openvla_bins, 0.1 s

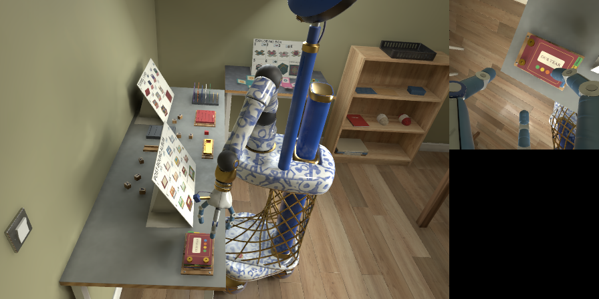R -37 275 1140, -20 94 26, 6 -26 96, 95, tips 0 -56 146, 48 28 147, -48 28 147. Base. Camera 1060, 7 -81 -59

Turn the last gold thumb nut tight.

done
